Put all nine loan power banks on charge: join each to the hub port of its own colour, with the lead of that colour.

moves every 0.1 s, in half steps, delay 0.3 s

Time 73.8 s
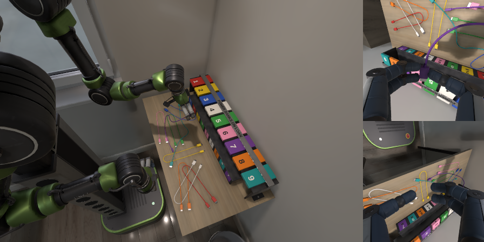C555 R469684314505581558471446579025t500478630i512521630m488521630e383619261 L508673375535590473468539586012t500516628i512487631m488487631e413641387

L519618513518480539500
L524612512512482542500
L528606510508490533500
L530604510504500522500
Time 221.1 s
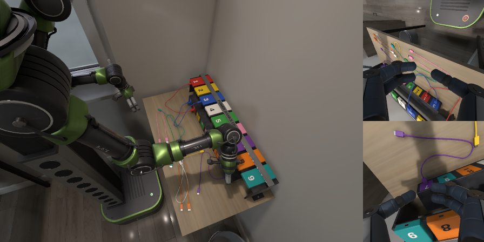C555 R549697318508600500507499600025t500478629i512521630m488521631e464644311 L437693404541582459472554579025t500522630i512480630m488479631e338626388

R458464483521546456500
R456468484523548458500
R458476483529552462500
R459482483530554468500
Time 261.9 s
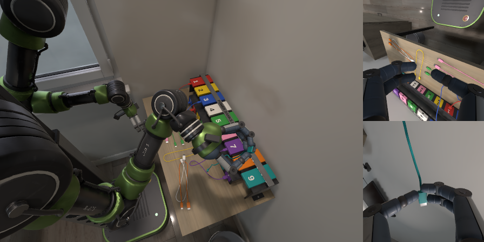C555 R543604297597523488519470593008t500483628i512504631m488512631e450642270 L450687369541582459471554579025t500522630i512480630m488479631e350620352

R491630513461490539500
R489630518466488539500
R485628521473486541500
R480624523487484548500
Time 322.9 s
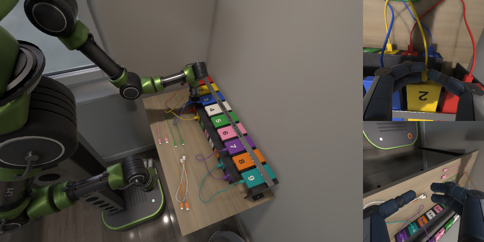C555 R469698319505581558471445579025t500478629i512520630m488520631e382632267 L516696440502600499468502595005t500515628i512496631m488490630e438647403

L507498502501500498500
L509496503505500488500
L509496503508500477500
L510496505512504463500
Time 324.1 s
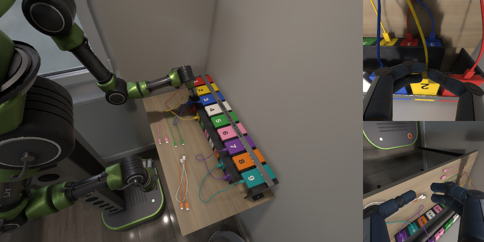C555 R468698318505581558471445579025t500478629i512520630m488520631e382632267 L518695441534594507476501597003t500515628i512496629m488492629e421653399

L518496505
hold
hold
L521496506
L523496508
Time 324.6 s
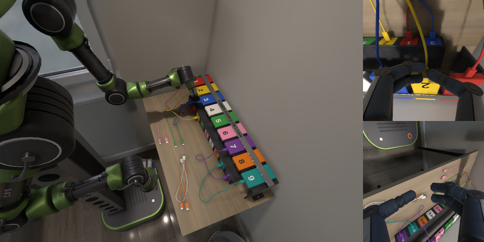C555 R468698318505581558471445579025t500478629i512520630m488520631e382632267 L518695441534594508476501597002t500514628i512496629m488493629e421653399

hold
hold
hold
L513496502
L504496501t500499500i500503500
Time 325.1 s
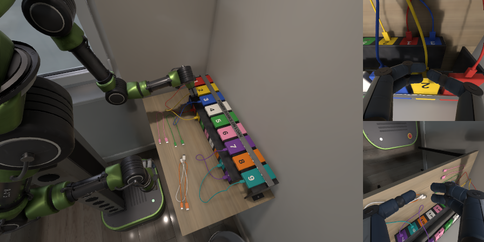C555 R468698318505581558471445579025t500478629i512520630m488520631e382632267 L518695441534594508476501597002t500514627i512496629m488493629e421652399

L499496498t500501501i500499501m500497501
L498498499i500494500m500495501
L498498499t500506502i500486500m500489502
Lt500507501i500485500m500490501
Lt500507502i500486501
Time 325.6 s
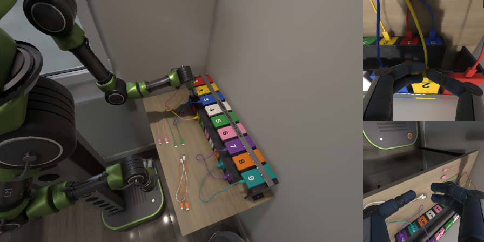C555 R469698319505581558471445579025t500478629i512520630m488520631e382632267 L518695440535593508476501597003t500514628i512495630m488492629e420653399

Lt500503500i500494500
Li500499500
L498496501501500502500
L498486501497496511500
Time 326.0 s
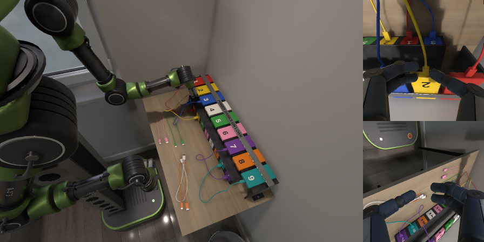C555 R469698319505581558471445579025t500478629i512520630m488520631e382632267 L518695440535593508477501597022t500521630i512480630m488482630e420653399

L498474499493490525500t500501500i500499500m500498500
L499460498489484541500
L499454498487482548500
L499462498490488536500
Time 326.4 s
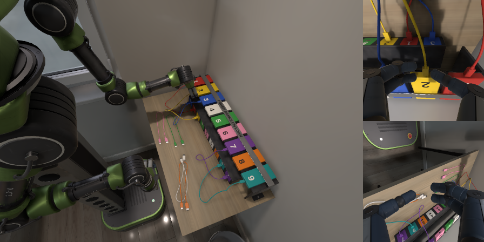C555 R469698319505581558471445579025t500478629i512520630m488520631e382632267 L518693441531595507475501597023t500521629i512481630m488481630e423652400

hold
hold
L496496499
hold
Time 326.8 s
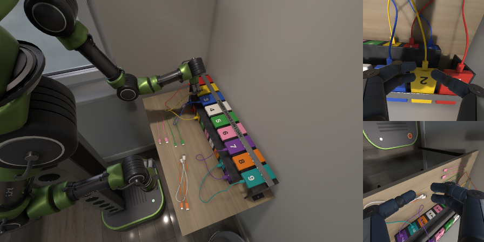C555 R469698319504581558471445579025t500478629i512520630m488520631e382632267 L518687440508600502467500594025t500522629i512479630m488479631e437647403

L500498494
L510496470499498502500
L518492441498498507500
L524492420498498509500
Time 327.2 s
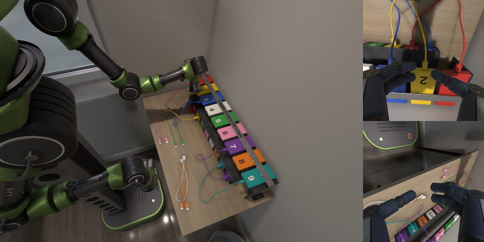C555 R468698319505581558471445579025t500478629i512520630m488520631e382632267 L517687440507600502467500594025t500522629i512479630m488479631e437647403

L525496414498500509500
L520506427498500507500
L514516448
L506514471
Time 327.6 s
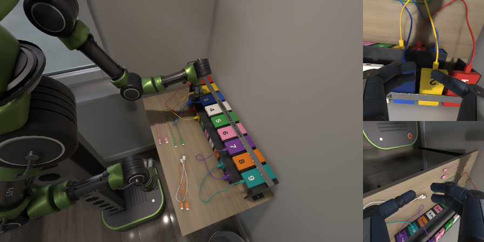C555 R469698319504581558471445579025t500478629i512520630m488520631e382632267 L521686430503600501466500594025t500522629i512479630m488479631e442645400

L501508489
hold
hold
hold
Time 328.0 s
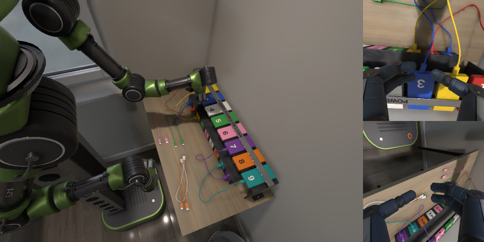C555 R469698318504581558471445579025t500478629i512520630m488520631e382632267 L523688421500600501466499594025t500522629i512479630m488479631e444644398

L499508502498508501500
L499518504498516501500
L500526506498522501500
L500528508500524500500
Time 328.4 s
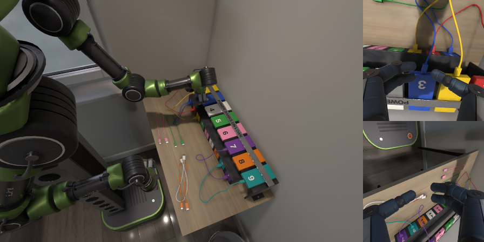C555 R469698318504581558471445579025t500478629i512520630m488520631e382632267 L523688421500600500467500594025t500522629i512479630m488479631e444645398

L500528506
L497526503499508498500
L496520501499502498500
L498514499
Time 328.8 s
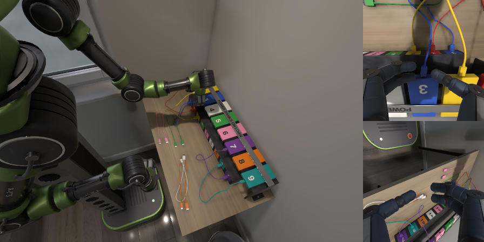C555 R469698319504581558471445579025t500478629i512520630m488520631e382632267 L524694422500600500479500598025t500522629i512479630m488479631e442645398

hold
hold
L498498501
Lt500496500i500504500m500504500
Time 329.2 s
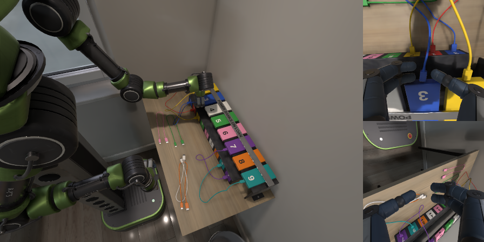C555 R469698319504581558471445579025t500478629i512520630m488520631e382632267 L523697422500600499480501598025t500522629i512479630m488479631e441646398

Lt500495500i500505500m500505500
Lm500505500
Lt500495500i500505500m500505500
Lt500495500i500505500m500505500
Li500505500m500505500
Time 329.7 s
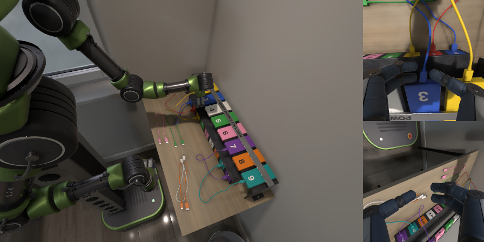C555 R469698319504581558471445579025t500478629i512520630m488520631e382632267 L524697422500600499480501598017t500518629i512483630m488483631e441646398

Li500505500m500505500
Lt500501500i500505500m500500499
Li500505500m500500499
Li500505500
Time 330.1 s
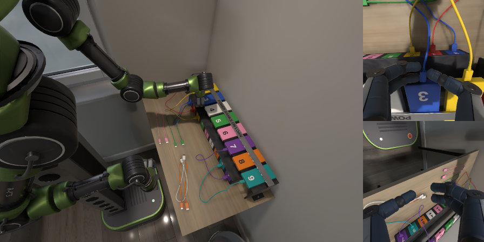C555 R469698319504581558471445579025t500478629i512520630m488520631e382632267 L524697422500600499480501598009t500514630i512488630m488487631e441646398

Li500505500
Li500505500
Li500505500
Li500506499
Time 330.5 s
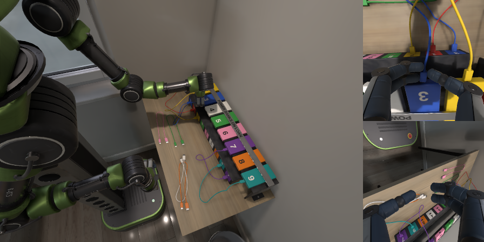C555 R469698319504581558471445579025t500478629i512520630m488520631e382632267 L524697422500600499480501598008t500515630i512493631m488487630e441646398

Lt500498499i500502499m500501500
Lt500495498i500503497m500503499
Lt500495497i500503497
Lm500503499
hold
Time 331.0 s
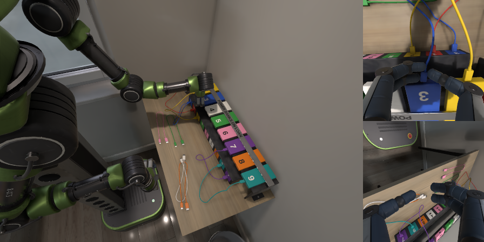C555 R469698318504581558471445579025t500478629i512520630m488520631e382632267 L524697422500600499480501598006t500514629i512495631m488488630e441646398

Lt500496498
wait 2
L498498499500492500500
L499498496500484500500
L498498494500478500500
L500498494500478500500
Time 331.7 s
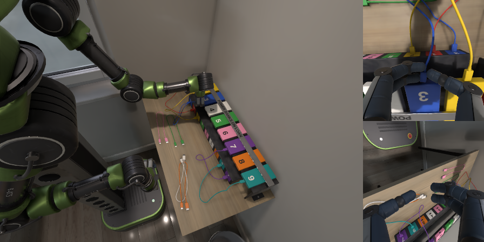C555 R469698319504581558471445579025t500478629i512520630m488520631e382632267 L524697422500600499479501598006t500514629i512495631m488488630e441646398

L501498496500484500500
L504498499501492496500
L504496501507498481500
L507494502513500467500
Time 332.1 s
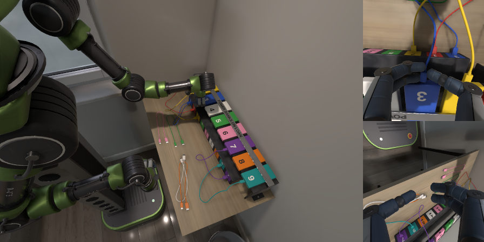C555 R469698319504581558471445579025t500478629i512520630m488520631e382632267 L524697422500600499467501594006t500514629i512495631m488488630e443645398

L507494502516504456500
L509492502516508454500
L511492503511512461500
L513494502509514472500
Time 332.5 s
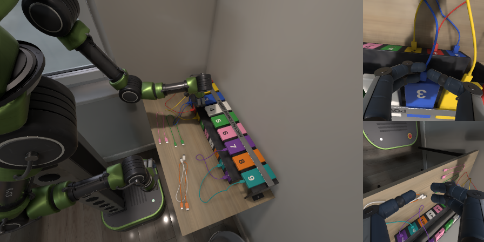C555 R468698318505581558471445579025t500478629i512520630m488520631e382632267 L524696422515599505466500594005t500514629i512496630m488488631e436648397

L516496504
L518496503
L518496503501502496500
hold
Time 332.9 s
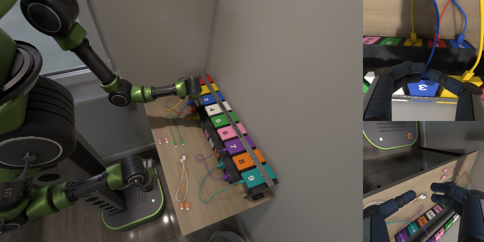C555 R468698318505581558471445579025t500478629i512520630m488520631e382632267 L525696422533594509473500596005t500514629i512496630m488490630e426651396

hold
hold
L509494502
L502494499
